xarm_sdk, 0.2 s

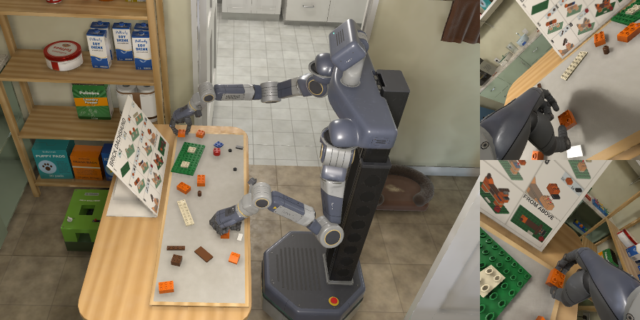R 659 -260 890, 0 0 -100, 100 -2 0, 27, tips 15 26 124, 24 68 125, 6 68 125, -10 40 62, -21 39 56. L 446 305 900, 1 0 -100, -100 1 -1, 18, tips 17 -24 106, 17 -70 108, 7 -43 74, -10 -40 66, -21 -39 60. Base. Camera 439 1408 2253, -2 -74 -67, -100 -1 4
right.set_servo_cartesian([659.3, -259.6, 890.4, -179.8, -0.2, 88.7])
right.set_gripper_position(235)
right.move_thumb(15.1, 26.3, 124.4)
right.move_index(24.0, 67.6, 125.3)
right.move_middle(6.5, 68.0, 125.3)
right.move_ring(-9.7, 40.2, 62.0)
right.move_little(-20.8, 39.5, 56.1)
left.set_servo_cartesian([445.8, 304.5, 900.4, -179.6, -0.2, -90.5])
left.set_gripper_position(159)
left.move_thumb(16.8, -23.7, 106.3)
left.move_index(17.0, -70.1, 107.9)
left.move_middle(6.6, -43.2, 73.7)
left.move_ring(-9.8, -40.3, 66.0)
left.move_little(-21.3, -38.9, 59.6)
base.move(0.0, 0.0, 0.0)

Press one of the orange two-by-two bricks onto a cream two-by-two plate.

right.set_servo_cartesian([655.1, -250.1, 912.5, -180.2, 0.1, 87.7])
right.set_gripper_position(103)
right.move_thumb(17.0, 42.8, 119.9)
right.move_index(22.8, 57.1, 122.7)
right.move_middle(6.2, 58.4, 122.4)
right.move_ring(-9.7, 40.2, 59.0)
right.move_little(-20.8, 39.5, 54.1)
left.set_servo_cartesian([445.7, 304.5, 900.4, -179.6, -0.2, -90.5])
left.set_gripper_position(158)
left.move_thumb(16.3, -23.9, 106.4)
left.move_index(17.1, -70.1, 108.0)
left.move_middle(6.6, -44.0, 73.0)
left.move_ring(-9.8, -40.3, 66.1)
left.move_little(-21.1, -38.9, 59.7)
